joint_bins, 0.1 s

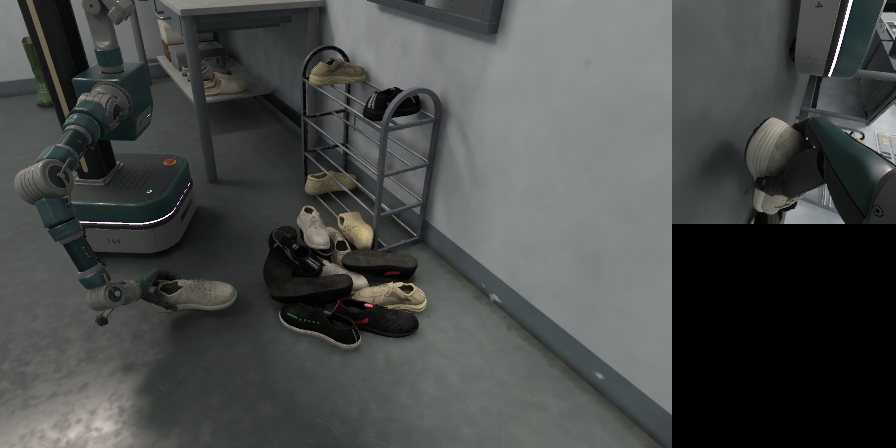R joints -6 84 -59 69 10 68 -36, 300 -465 94, 78 25 -58, -31 95 -1, 67, tips 32 8 125, 22 97 127, 2 84 127, -13 78 123, -28 69 109. Torso joints 51. Base. Camera 790 -1460 1057, -1 82 -57, 100 2 2

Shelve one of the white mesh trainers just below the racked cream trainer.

128 128 128 128 128 128 128 139 128 128 128 128 128 128 128 128 128 128 128 128 128 128 128 128 128 128 128
